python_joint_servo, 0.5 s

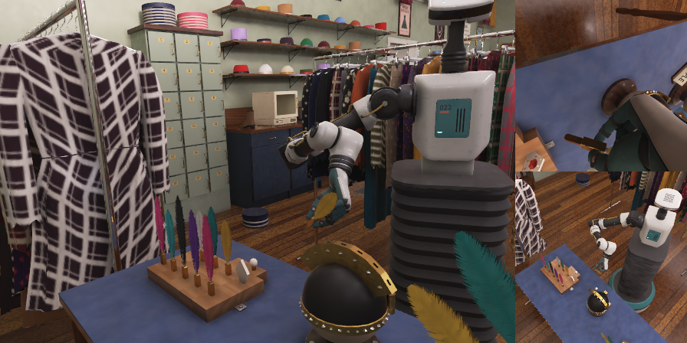R joints 4 61 132 -138 85 115, 390 -332 192, 52 -68 -52, 28 71 -65, 1, tips 15 36 124, 16 59 125, 7 45 65, -10 42 58, -22 41 52. Torso joints 332. Base. Camera 1225 -125 506, -90 -38 -21, -38 92 -5
arm.servo_j([0.074, 1.071, 2.299, -2.411, 1.486, 2.015])
arm.gripper.move(0.001)
arm.move_thumb(0.015, 0.036, 0.124)
arm.move_index(0.016, 0.059, 0.125)
arm.move_middle(0.007, 0.045, 0.065)
arm.move_ring(-0.010, 0.042, 0.058)
arm.move_little(-0.022, 0.041, 0.052)
torso.move(0.332)
base.move(0.000, 0.000, 0.000)

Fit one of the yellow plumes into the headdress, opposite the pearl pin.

arm.servo_j([0.065, 1.090, 2.294, -2.402, 1.466, 2.025])
arm.gripper.move(0.000)
arm.move_thumb(0.016, 0.041, 0.122)
arm.move_index(0.017, 0.053, 0.123)
arm.move_ring(-0.010, 0.042, 0.057)
arm.move_little(-0.021, 0.041, 0.052)
base.move(0.074, 0.123, 0.091)
